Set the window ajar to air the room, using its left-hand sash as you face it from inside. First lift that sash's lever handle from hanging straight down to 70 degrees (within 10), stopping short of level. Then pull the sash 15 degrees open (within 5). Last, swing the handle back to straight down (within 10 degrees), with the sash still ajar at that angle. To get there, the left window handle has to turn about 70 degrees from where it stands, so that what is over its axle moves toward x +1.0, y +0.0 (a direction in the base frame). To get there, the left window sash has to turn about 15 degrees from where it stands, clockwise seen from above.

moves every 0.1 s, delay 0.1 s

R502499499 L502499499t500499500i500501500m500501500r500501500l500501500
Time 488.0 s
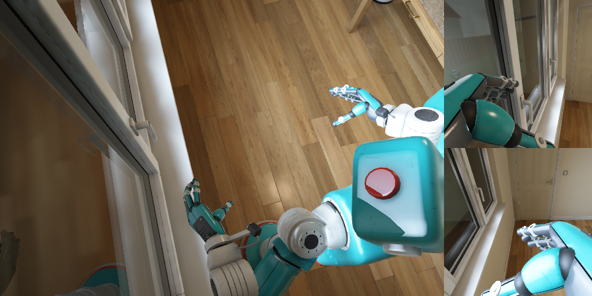C570 R557646328417556504507503600063t510492581i514569582m503570583r492570580l481569568e629642332 L493643282520560578585529456064t510508581i514431582m503430583r492430580l481431568e506675223

R502499499 L498499504501498500500t500495501i500505501m500505500r500505500l500503502
L490499512502494500500t500493501i500506501r500505500
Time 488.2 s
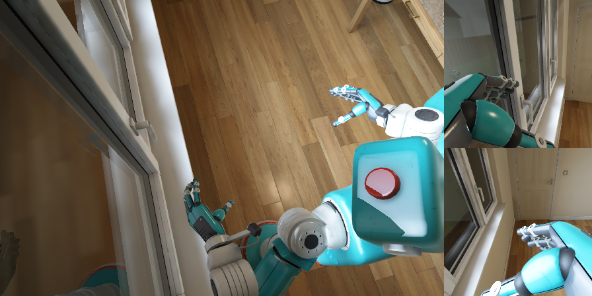C570 R557646328417556504507503600063t510492581i514569582m503570583r492570580l481569568e629642332 L493643282520559578585529456064t510507582i514432582m503431583r492431580l482432568e506675223

R502500499 L482500521503489499500t500494500i500506500m500505500r500505500
L477502528505485498500t500495500m500505500r500505500l500503501
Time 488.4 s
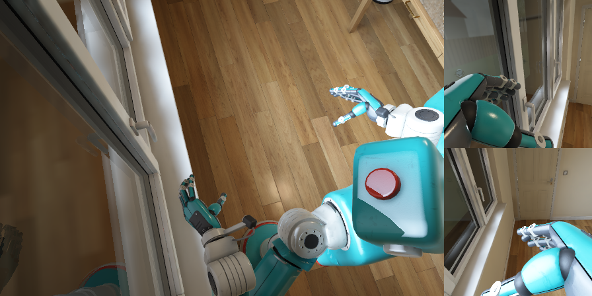C570 R557646328417556504507503600063t510492581i514569582m503570583r492570580l481569568e629642332 L490643286516558580588529462057t510502582i514436583m503435583r492435580l481434569e505674223

L475504532506483498500t500499500i500499500m500501500r500505500l500505502
L476505531506482498500t501482500i500509501m500506500r500503500
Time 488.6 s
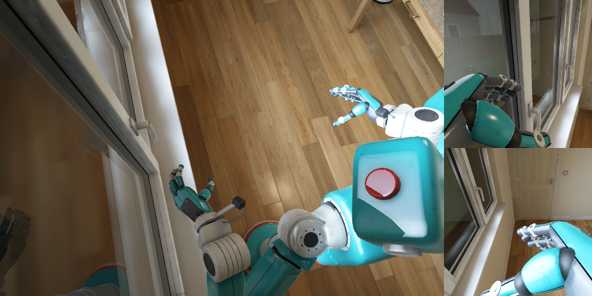C570 R557646328417556504507503600063t510492581i514569582m503570583r492570580l481569568e629642332 L484643292508555583592528473051t510499582i514439583m503438583r492438580l481436570e504671224

L479507529505482498500t500496500i500502500m500501500e482486515
L481510527506482498500t501479497i500511500m500506500e481488520
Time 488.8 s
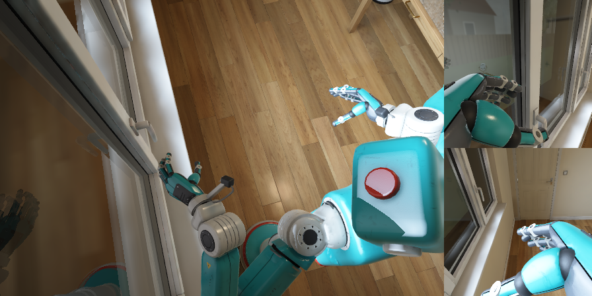C570 R557646328417556504507504600063t510492581i514569582m503570583r492570580l481569568e629642332 L478645300497552586595527486040t510491583i514442584m503440583r492440580l481439571e501668225

L483512526506482498500t499508499i500497499m500499500l501501500e481491522
L485514525506482498500m500499500
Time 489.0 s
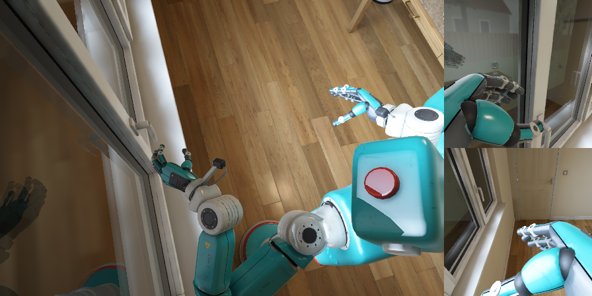C570 R557646328417556504507504600063t510492581i514569582m503570583r492570580l481569568e629642332 L474647306487548587597526500031t511484582i514446583m503442583r492440580l481439571e497665229

L487516523506482498500
L488517522506482498500l500500501
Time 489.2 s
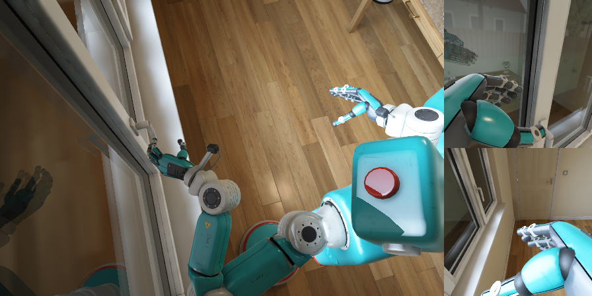C570 R557646328417556504507503600063t510492581i514569582m503570583r492570580l481569568e629642332 L470651311477545586596524513044t510495582i514441583m503440583r492440580l482440571e493663235

L490519521506482498500
L491521520506482498500
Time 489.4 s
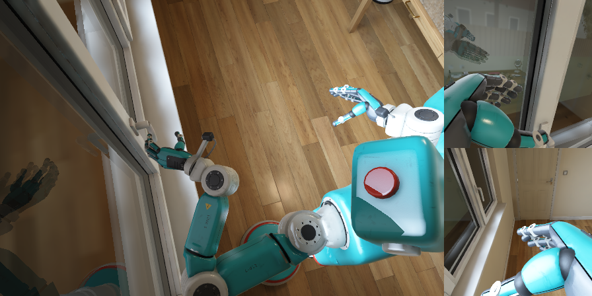C570 R557646328417556504507503600063t510492581i514569582m503570583r492570580l481569568e629642332 L467655316466542584594521527048t509497582i514440583m503440583r492440580l482440571e489662241

L493523519506482498500l500499500
L494525518505482498500
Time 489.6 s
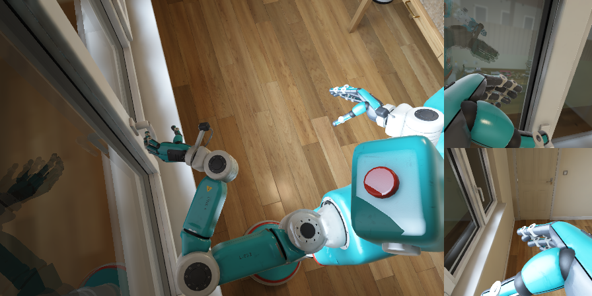C570 R557646328417556504507503600063t510492581i514569582m503570583r492570580l481569568e629642332 L464659321456539581590518540048t509498582i514440583m503440583r492440580l482440572e486661248

L495527517505482498500
L496528517506482498500
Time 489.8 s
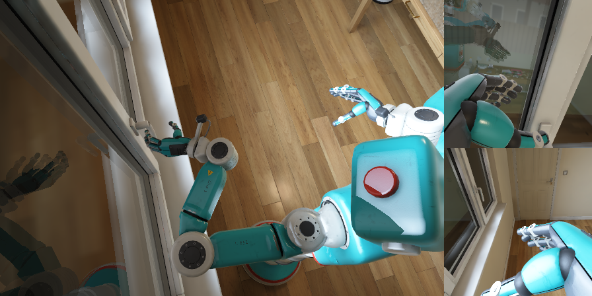C570 R557646328417556504507503600063t510492581i514569582m503570583r492570580l481569568e629642332 L463665325446537576584515552048t509498582i514440583m503440583r492440580l482439571e484662256

L497529517506483498500
L498529516505483498500
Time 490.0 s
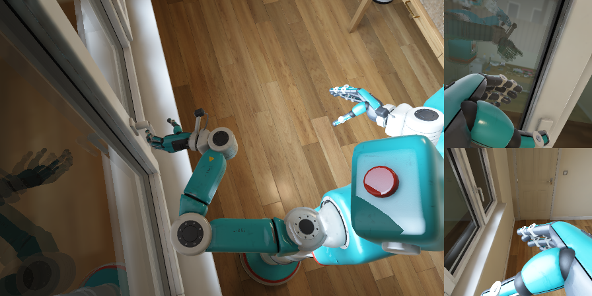C570 R557646328417556504507503600063t510492581i514569582m503570583r492570580l481569568e629642332 L461671329437535570577511563048t509498582i514440583m503440583r492440580l482439571e483663265

L499531516505483498500e507524538
L499532516506482497500e513537537
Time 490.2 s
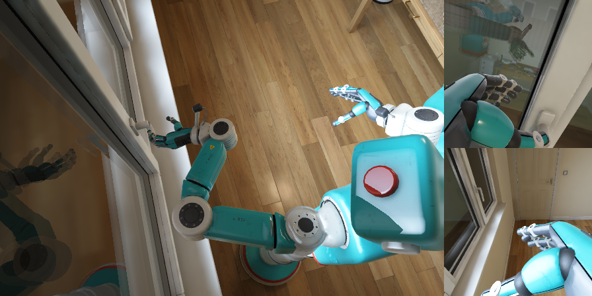C570 R557646328417556504507503600063t510492581i514569582m503570583r492570580l481569568e629642332 L460678332429533563568508573048t509498582i514440583m503440583r492440580l482439571e484666273

L499532513505484497500e516537531
L500526509504487498500e516528523
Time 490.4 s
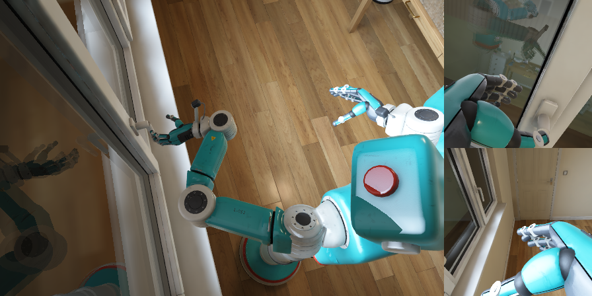C570 R557646328417556504507503600063t510492581i514569582m503570583r492570580l481569568e629642332 L459685336423533554558503581048t509498582i514440583m503440583r492440580l482439571e486673280

L501516504502492499500e512518516
L502506500
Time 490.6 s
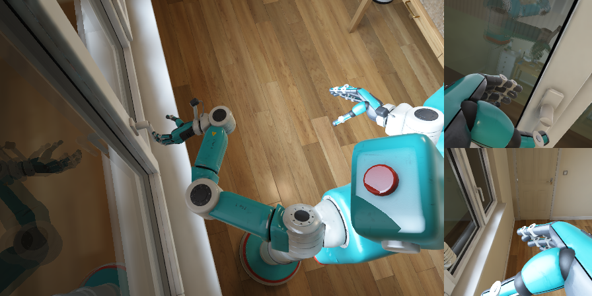C570 R557646328417556504507503600063t510492581i514569582m503570583r492570580l481569568e629642332 L459690338419532548551500586048t509498582i514440583m503440583r492440580l482439571e490679285

hold
hold
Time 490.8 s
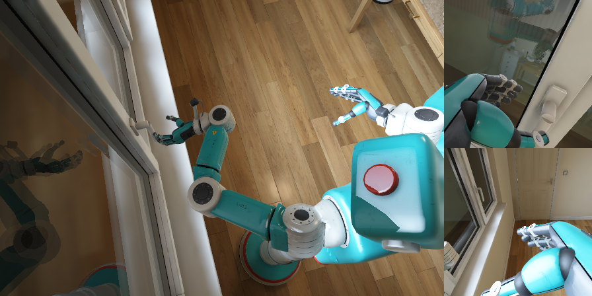C570 R557646328417556504507503600063t510492581i514569582m503570583r492570580l481569568e629641332 L459691338418533547550500587048t509498582i514440583m503440583r492440580l482439571e491681286

hold
hold
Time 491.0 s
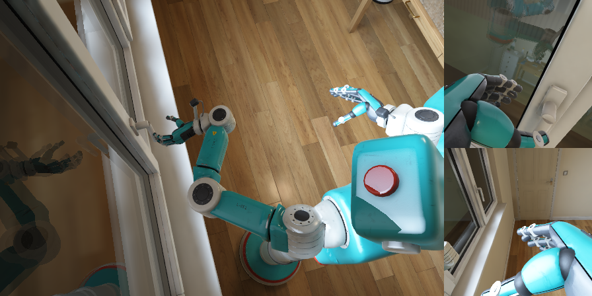C570 R557646328417556504507503600063t510492581i514569582m503570583r492570580l481569568e629641332 L459691338418533547550500587048t509498582i514440583m503440583r492440580l482439571e491681286

hold
L504498498
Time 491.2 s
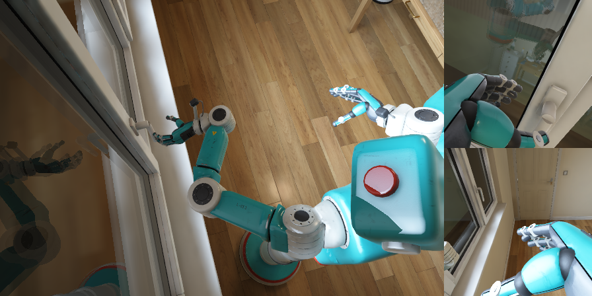C570 R557646328417556504507503600063t510492581i514569582m503570583r492570580l481569568e629642332 L459691338418533547550500586048t509498582i514440583m503440583r492440580l482439571e491681287

hold
hold
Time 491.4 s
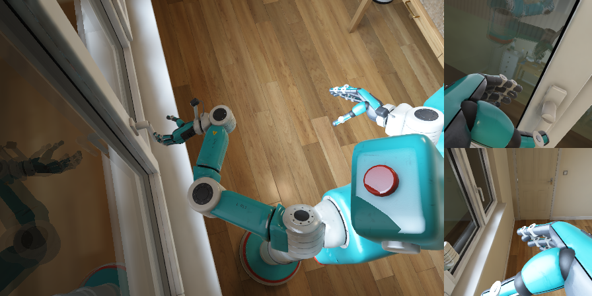C570 R557646328417556504507504600063t510492581i514569582m503570583r492570580l481569568e629642332 L460691338418533547550500586048t509498582i514440583m503440583r492440580l482439571e491681287

hold
R502501498 L502500499e503506503
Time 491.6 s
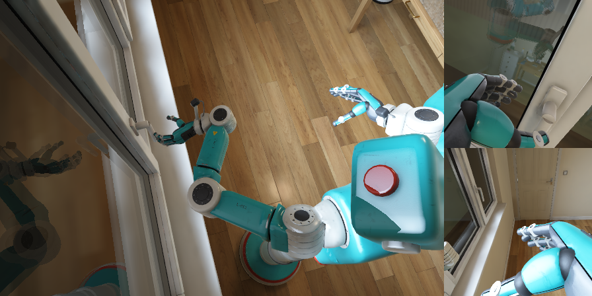C570 R557646328417556504507503600063t510492581i514569582m503570583r492570580l481569568e629642332 L460691338418533547550500586048t509498582i514440583m503440583r492440580l482439571e491681286

R502507498e498512503 L502506499e506518503
R502514499e496522505 L502514499e509532503
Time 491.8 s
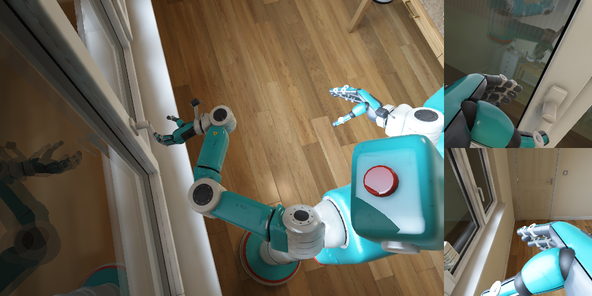C570 R557647328417556504507503600063t510492581i514569582m503570583r492570580l481569568e629642332 L460691338418532548550500586048t509498582i514440583m503440583r492440580l482439571e491682286

R502521499e496529505 L502521499e511540503
R502526499e497531505 L502526499e513543503
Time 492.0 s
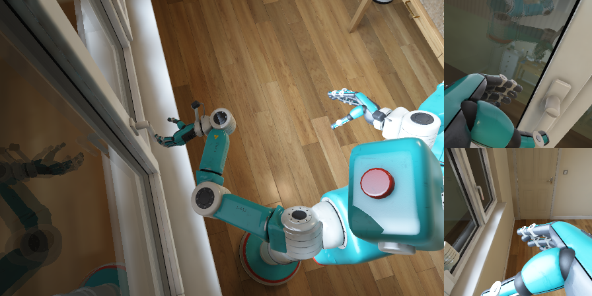C570 R557651328417556504507504600063t510492581i514569582m503570583r492570580l481569568e628646332 L460695338418533548550500586048t510498582i514440583m503440583r492440580l482439571e493688286

R502526498e497529504 L502525498e513539503
R502521498e498525503 L502521498e511533504
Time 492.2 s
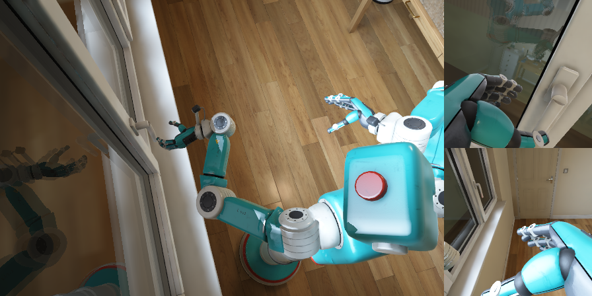C570 R557657328417556504507504600063t510492581i514569582m503570583r492570580l481569568e627652333 L460701338418533547550500586048t509498582i514440583m503440583r492440580l482439571e495697287

R502519498e499524502 L502519498e510531504
R502520498e499525502 L502520498e512532505
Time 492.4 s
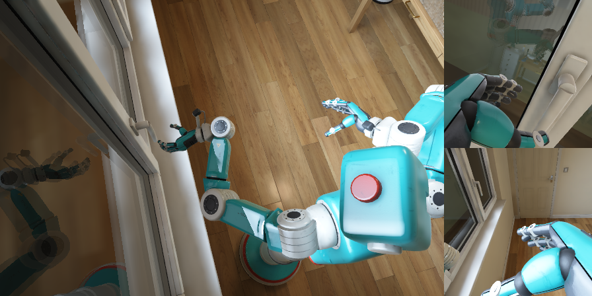C570 R558661328417556504507503600063t510492581i514569582m503570583r492570580l481569568e626657334 L460706338418533547550500586048t509498582i514440583m503440583r492440580l482439571e498705287

R502520499e499525502 L502519498e513532506
R501518499e498523502 L502517499e515532508
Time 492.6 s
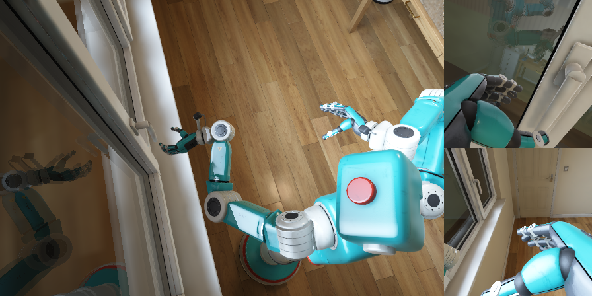C570 R558666328417556504507503600063t510492581i514569582m503570583r492570580l481569568e626662334 L460710338418533547550500586048t509498582i514440583m503440583r492440580l482439571e500712287

R501512499e498520501 L502512499e516530510
R502505498e498512501 Le515520509
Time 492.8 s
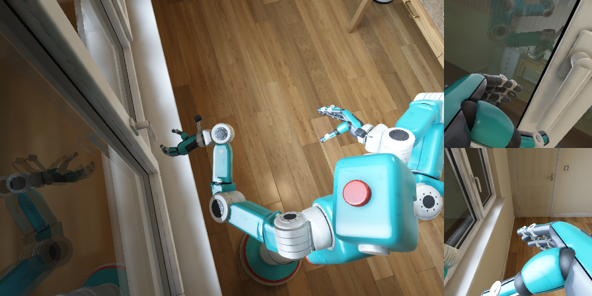C570 R557670328417556504507503600063t510492581i514569582m503570583r492570580l481569568e626667334 L460714338418533547550500586048t509498582i514440583m503440583r492440580l482439571e503719288

hold
hold
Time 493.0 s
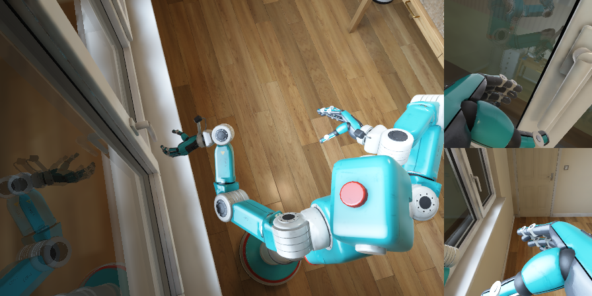C570 R558670328417556504507504600063t510492581i514569582m503570583r492570580l481569568e625669334 L460714338418533547550500586048t509498582i514440583m503440583r492440580l482439571e506724290

L501500498
hold
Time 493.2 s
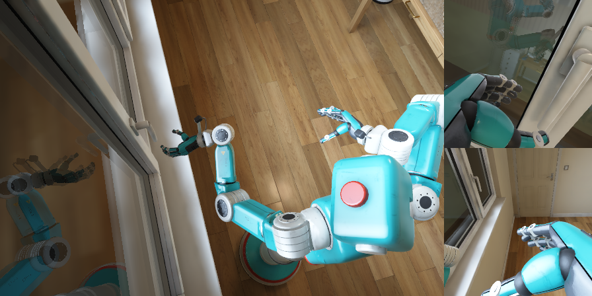C570 R558670328417556504507503600063t510492581i514569582m503570583r492570580l481569568e625669335 L460714338418533547550500586048t509498582i514440583m503440583r492440580l482439571e506724290

Li500505500m500505500r500505500l500503501
Lr500516500l498508502
Lr499518500l498519503
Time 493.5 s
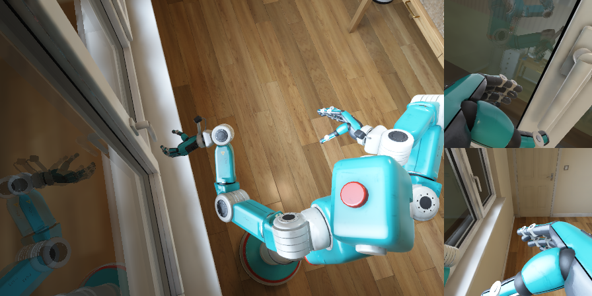C570 R558670328417556504507503600063t510492581i514569582m503570583r492570580l481569568e625669335 L460714338418533547550500586047t509498582i514441583m503441583r492441580l482439571e506724290

Lm500502500r501521493l501521500
Lr502520491l505520497
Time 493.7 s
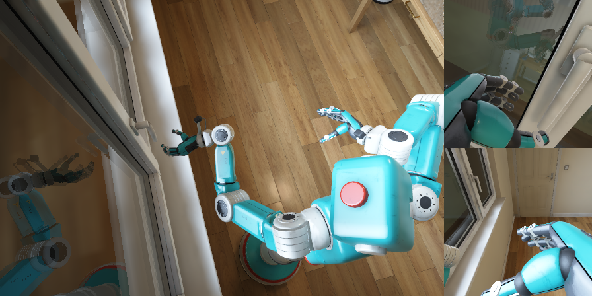C570 R558670328417556504507504600063t510492581i514569582m503570583r492570580l481569568e625669335 L460714338418533547550500586043t510498582i514445583m503444583r491453581l480448574e506724290

Lr502518488l505513496
Lr501515486l504510495
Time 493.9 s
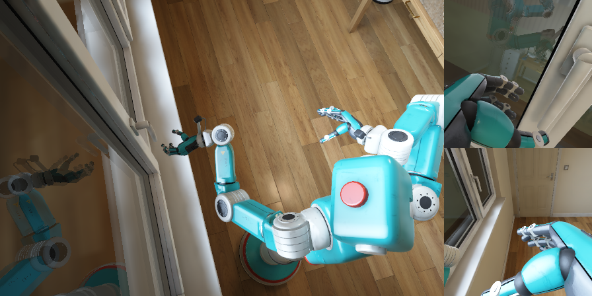C570 R558670328417556504507504600063t510492581i514569582m503570583r492570580l481569568e625669335 L460714338418533547550500586043t510498582i514445583m503445583r493467575l482463573e506724290

Lr501510487l503507495
Lr501505489l502505495
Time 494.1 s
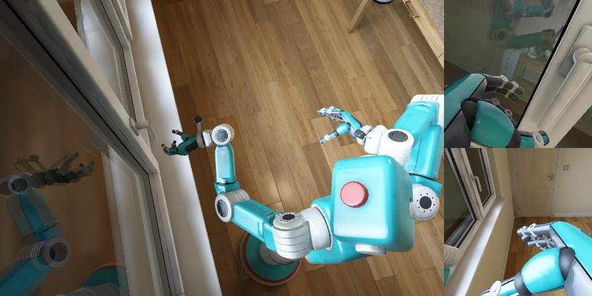C570 R558670328417556504507503600063t510492581i514569582m503570583r492570580l481569568e625669335 L460714338418533547550500586043t510498582i514445583m503445583r493478567l485470570e506724290

Lr500501492l502503495
Lr500499493l502503495
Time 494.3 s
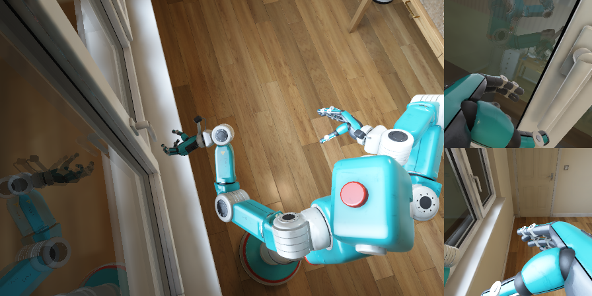C570 R558670328417556504507503600063t510492581i514569582m503570583r492570580l481569568e625669335 L460714338418533547550500586043t510498582i514445583m503445583r494482559l487474566e506724290

Lr500498494l502502494
Lr500498494l502502494
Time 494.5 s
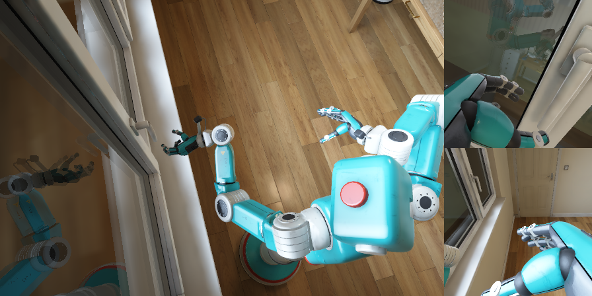C570 R558670328417556504507503600063t510492581i514569582m503570583r492570580l481569568e625669335 L460714338418533547550500586043t510498582i514445583m503445583r494482554l487476563e506724290

Lr500498496l501501494
Ll501501494
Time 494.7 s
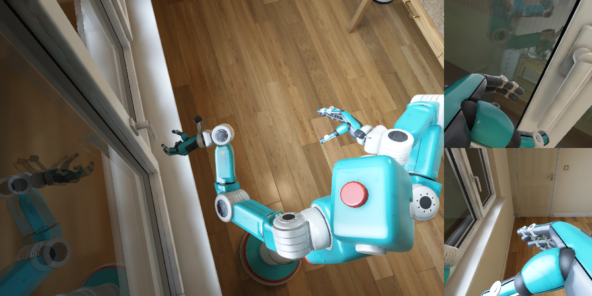C570 R558670328417556504507503600063t510492581i514569582m503570583r492570580l481569568e625669335 L460714338418533547550500586043t509498582i514445583m503445583r494480549l487478559e506724290

Ll501501494
L501499498l501500495
hold
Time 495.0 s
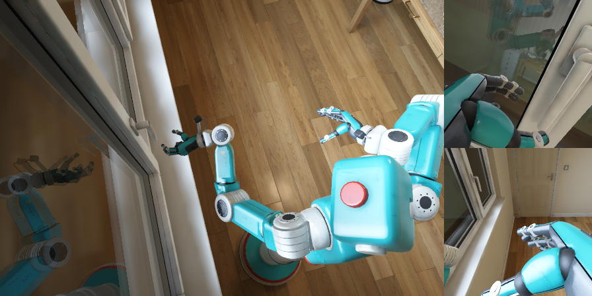C570 R558670328417556504507503600063t510492581i514569582m503570583r492570580l481569568e625669335 L460714338418533547550500586043t509498582i514445583m503445583r494479547l488479553e506724290

hold
L500500499
L493503502500499499500
